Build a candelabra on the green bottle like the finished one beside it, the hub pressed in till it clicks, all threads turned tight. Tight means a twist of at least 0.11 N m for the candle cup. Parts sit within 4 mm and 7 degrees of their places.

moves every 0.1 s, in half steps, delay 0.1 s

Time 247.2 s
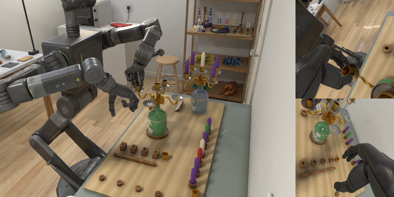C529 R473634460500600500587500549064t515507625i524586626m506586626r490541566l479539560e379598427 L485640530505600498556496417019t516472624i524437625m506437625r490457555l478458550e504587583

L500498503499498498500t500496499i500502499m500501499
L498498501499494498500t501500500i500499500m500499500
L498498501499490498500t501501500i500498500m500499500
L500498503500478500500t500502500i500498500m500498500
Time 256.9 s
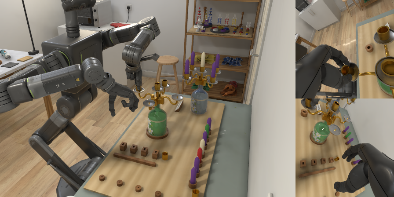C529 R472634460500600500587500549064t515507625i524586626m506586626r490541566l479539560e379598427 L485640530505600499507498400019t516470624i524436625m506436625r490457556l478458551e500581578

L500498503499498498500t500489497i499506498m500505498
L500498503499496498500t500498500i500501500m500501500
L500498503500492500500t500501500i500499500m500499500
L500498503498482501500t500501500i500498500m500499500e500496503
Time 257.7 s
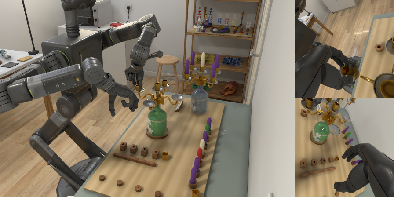C529 R472634460500600500587500549064t515507625i524586626m506586626r490541566l479539560e379598427 L485641530505600498555496417029t516475625i524431625m506431625r490458556l478458551e501579582

L500498503494392502500t499504500r500503505l501502506
L497498503494392502500r500501506l500501504
L497498503494392502500r500500504l500500502e530526583
L497498503494392502500r500499503l500500502
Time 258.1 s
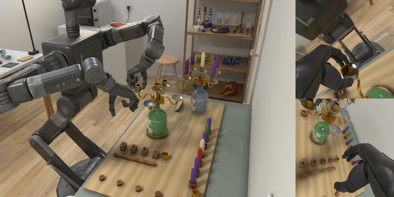C529 R473634460500600500587500549064t515507625i524586626m506586626r490541566l479539560e379598427 L485641530505600499597494476036t515479625i524428625m506428625r490460563l478460556e507583597

L498498504494392502500r500500502
L498498504493392501500r500500502e501478592
L497498503493394501500l500500501
L496496501494398502500r500500501e482452577
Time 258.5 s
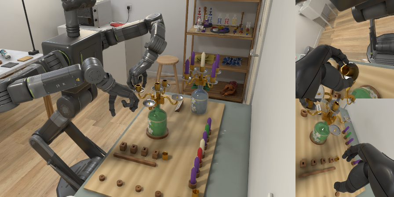C529 R473634460500600500587500549064t515507625i524586626m506586626r490541566l479539560e379598427 L485641530506600499588496548036t515479625i524428625m506428625r490459565l478460558e508581615

L496496501496434501500
L498496501497472500500l501501501
hold
hold
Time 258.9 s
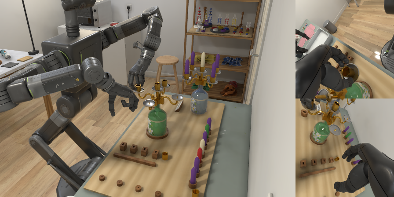C529 R472634460500600500587500549064t515507625i524586626m506586626r490541566l479539560e379598427 L485640529505600499569497572036t515479625i524428625m506428625r490459566l479461559e506576621

hold
hold
L497500505500502500500t500495500i499503500m500503500
L497500505500504500500t500493500i499505500m500505500
L498500504500506500500t500493500i500505500
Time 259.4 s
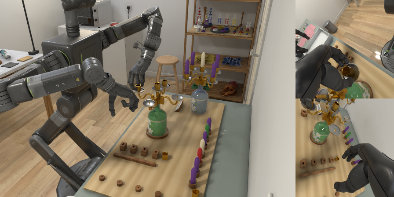C529 R472634460500600500587500549064t515507625i524586626m506586626r490541566l479539560e379598427 L485641530505600499570497571032t515477625i524429625m506430625r490460566l479461559e506576621

L500498503500506500500t500494500i500505500m500505500
L498498501500510500500t500494499i500505500m500505500
L498498501500516500500t500500499i500505500m500502500
L500498503500536500500i500506500m500500499
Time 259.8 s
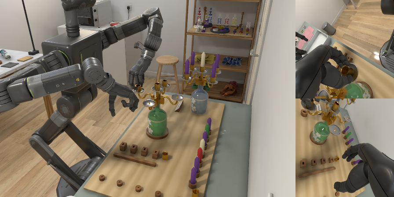C529 R472634460500600499587500549064t515507625i524586626m506586626r490541566l479539560e379598427 L485641530505600498574497567022t515472625i524436626m506434626r490460566l479461559e507578620

L500498503503560500500t500493499i500502500m500503499e512528455
L503498503504586499500t501483496i499504498m500507498r500500498l500500498
L501498502506606498500t501478494i498507497m500510497r500500497e504524404
L500500503506618498500t501479493i498509496m500512495l501500497
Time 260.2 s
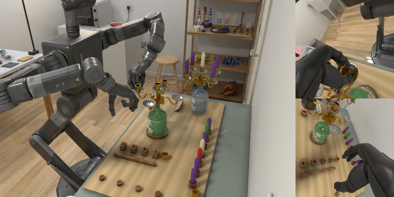C529 R472634460500600499587500549064t515507625i524586626m506586626r490541566l479539560e379598427 L485641530505600498596496528019t516470624i524437626m506434626r490460565l479461558e509584608

L497498503506614498500t500478492i498511496m500513494r500500497e487510394
L497498503504576499500t500477491m500513494r500500497l501499498
L497498503502534499500m500512495l500500498
L497498505t497476492i499510497r500500497l500500498
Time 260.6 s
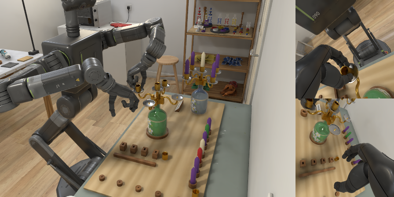C529 R473634460500600500587500549064t515507625i524586626m506586626r490541566l479539560e379597427 L485641530504600498594495466017t519469624i523438625m506436625r490460561l479460555e507586595

L497498505502502499500
Lt496476492r500499497l500499498
hold
L497498503500512500500
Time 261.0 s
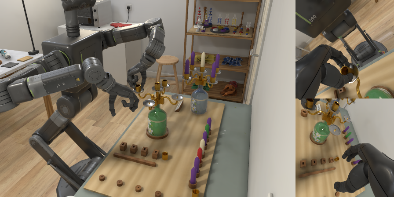C529 R473634460500600499587500549064t515507625i524586626m506586626r490541566l479539560e379597427 L485641530505600498593495464017t519470625i524439625m506436625r491459558l479460553e507585594

L497498503502532499500t495476491r499499498l500499499
L497498503502536499500
L497498503502524499500
hold
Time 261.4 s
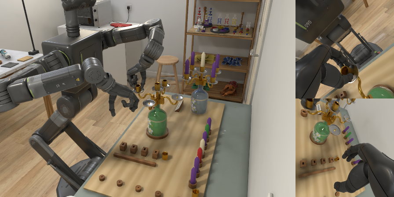C529 R473634460500600500587500549064t515507625i524586626m506586626r490541566l479539560e379597427 L485641530505600498586495449017t519470625i524439625m506436625r490458556l478459552e506586590

L495498504500502500500
Lt494476491r500499499l500499499
hold
L497498503500508500500e496496493
L497498503502520499500t493476491i499509497e493494482
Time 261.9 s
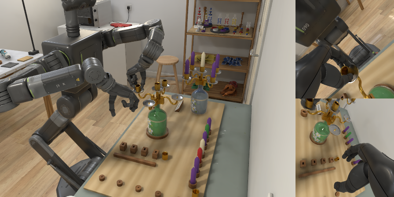C529 R473634460500600500587500549064t515507625i524586626m506586626r490541566l479539560e379597427 L485641530505600498585495447017t518470625i524439625m506436625r490458556l478458551e506586590

L495498504502524499500
hold
hold
L497498503500502500500t492476490i498508497
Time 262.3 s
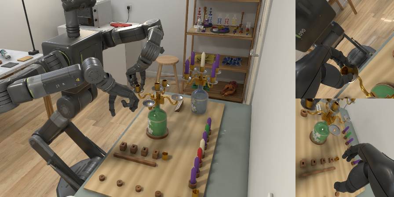C529 R473634460500600500587500549064t515507625i524586626m506586626r490541566l479539560e379598427 L485641530505600498578495438017t518470625i524439625m506436625r490457556l478458551e505586588

hold
hold
R512512505i500499500m500498500 L495498504500490500500t493480493i499506498m500510496
R532532509500496500500t500506500i500494500m500495500 L495496504500482500500t496491498i500503500m500504499
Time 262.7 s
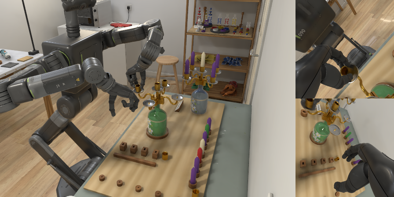C529 R473634460500600500587500549064t515507625i524586626m506586626r490541566l479539560e380598427 L485641530505600498578495438017t518470624i524439625m506436625r490457556l478458551e506586588

R557560517500484500500t500510500i500491500 L497496503500480500500t501500500i500499500m500499500
R578580522500470500500i500496500m500495500 L497496503500484500500t501501500
R589594523500462500500t500503500i500496500m500495500 L497492503500490500500t501501500i500497500m500498500
R593600522502458499500m500498500 L498486504t500501500i500497500m500498500e497486503
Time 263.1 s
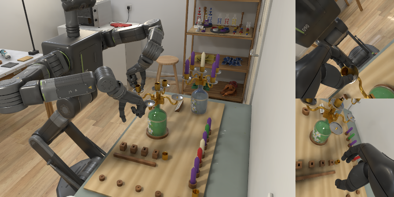C529 R485647463499600500580501560049t515515625i524579626m506580626r490541566l479539560e397598427 L485640530505600499585495447022t518473625i524438625m506435625r490457556l478458551e506586590

R592604518500456497500t501505499i500495499m500497499r500500499l500501499 L500476503t499503499i500495500m500495500
R590608515500456497500t500501500i500499500r500499500 L501470507499494498500t498510499i500490500m500490500r500503503l500501501
R584610514500454497500t500501500m500499500r500500501e619558539 L513466524500466500500i500489500m500490500r500502506l500502503
R578610514500454497500e620564552 L528464547498434501500t498507500m500494500r500501505l500501505
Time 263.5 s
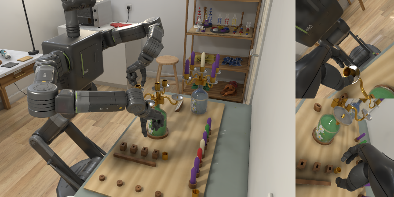C529 R503668466499600500558500581044t515517624i524576625m506576625r490540565l479540559e421607432 L485636530505600499587495451036t517479624i524430625m506427625r490459557l478458551e506583593

R563594514499462498500l500499501 L542466570498406501500i500496500r500500507l501501503e513478634
R543576513499472498500 L549466584500392503500l501502504e504484660
R522552507499486498500 L550468591500386503500t499500500r500500504e488488672
R504536502 L552470593497386503500l501501504e470492672
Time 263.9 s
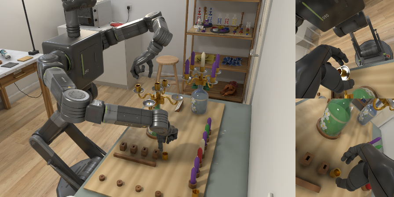C529 R515687469499600500537500593045t515517625i524576626m506577625r490540566l479539560e436617442 L494630544504600502599496514045t516484624i524424625m506423625r490460565l478461557e507579623

R499516498 L556474595498384501500l500500502e451496672
L556480597498384501500e436506661
L555494600498384501500e423516655
L551510604496384501500e412532646
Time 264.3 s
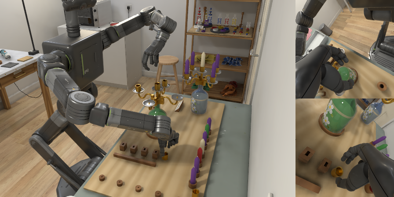C529 R515690469500600500537500593045t515517625i524576626m506577625r490541566l479539560e437619442 L504625561501600503567497574045t515484624i524424625m506423625r490460566l478461559e499579648

L545526604497386500500e409544627
R498498501 L538536602497390500500
L528532581499414498500
L520520557499440498500
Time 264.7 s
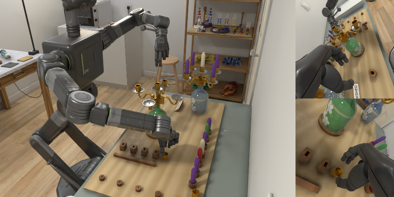C529 R515690469500600500537500593045t515517625i524576626m506577625r490541566l479539560e437619442 L514631584499600500487500599045t515484624i524424625m506423625r490460566l478461559e477590678

L511508528502468499500
L504502510
hold
hold
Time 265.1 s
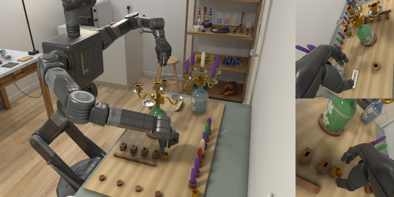C529 R515690469500600500537500593045t515517625i524576626m506577625r490541566l479539560e437619443 L516633589500600500468500595045t515484624i524424625m506423625r490460566l478461559e474593681

hold
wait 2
R497496500 L495498497
hold
R497496500
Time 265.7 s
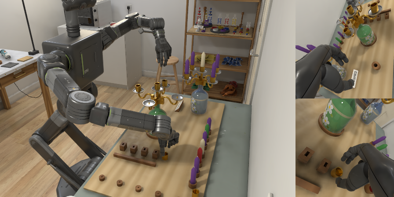C529 R515690469500600500537500593045t515517625i524576626m506577625r490541566l479539560e437619442 L516633589500600500468500595045t515484624i524424625m506423625r490460566l478461559e474593680

hold
hold
R496508498500498500500t500505500i500494500m500495500
R496520498
R496528498500498500500t500505500i500494500m500495500
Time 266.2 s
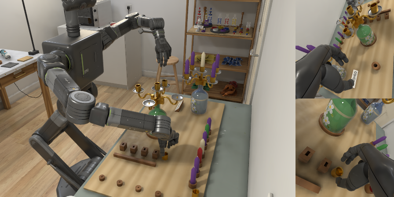C529 R515691469500600500536500593040t515519625i524573626m506574625r490541566l479539560e437619442 L516633589500600500468500595045t515484624i524424625m506423625r490460566l478461559e474593680

R497528500t500505500i500494500m500495500
R497522500t500504500i500494500m500495500
R498512501t500505500i500494500m500495500
R497506500t500505500i500494500m500495500
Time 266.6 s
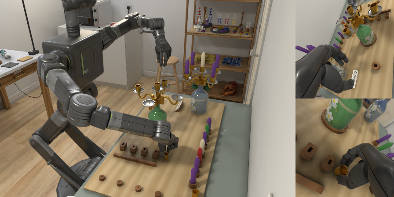C529 R515697469500600500536500593026t515525625i524565626m506567625r490541566l479539560e438623444 L516633589500600500468500595045t515484624i524424625m506423625r490460566l478461559e474593680

Rt500505500i500494500m500495500
R499498498t500499500m500495500
Rt501506499i499497499m500498499r500500499l500500499
Rt501514496i499495497m500496497r500500497l501500498
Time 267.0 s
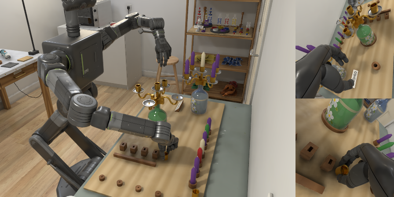C529 R515697469500600500536500593022t515525625i524561626m506564626r490541566l479539560e438623444 L516633589500600500468500595045t515484624i524424625m506423625r490460566l478461559e474593680

Rt502520494i499493497m500495497l501500497
Rt501517495m500494497r500500497
R497496500i498492497m500492497r500500497l501500497
R497488500m500491497
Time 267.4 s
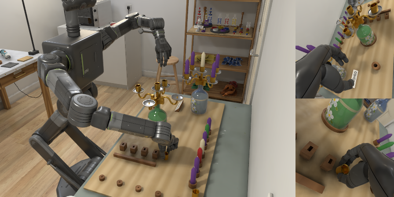C529 R515697469500600500536500593019t515529624i524561625m506565625r491540563l479539556e438623444 L516633589500600500468500595045t515484624i524424625m506423625r490460566l478461559e474593680

R497474500500498500500i498492498r500500497l500500498
R497452500500486497500r499500497l500500498
R496432501500470497500
R495400504499446498500r500501497l500501498e532454515
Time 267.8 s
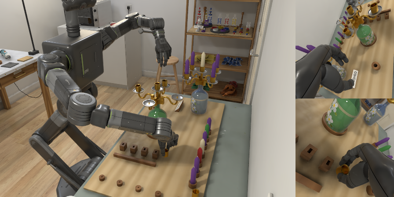C529 R515689469501600500527500596019t515529624i524561626m506565625r490540559l479539554e438620443 L516633589500600500468500595045t515484624i524424625m506423625r490460566l478461559e474593680

R494374508499426498500e549440529
R489358509500414497500e553434536
R484356512500410497500r499501499l500501499e552434542
R475356514500406497500e548432543
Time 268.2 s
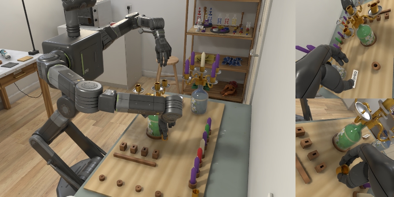C529 R513664470503600501473500596019t515529624i524561626m506565625r490541557l479540552e447608449 L516633589500600500468500595045t515484624i524424625m506423625r490460566l478461559e474593680

R468358518500406500500e539428545
R459380533500412500500r500501499l500501499e523436533
R455402552500416500500e512434526
R452438582502416499500e510440523
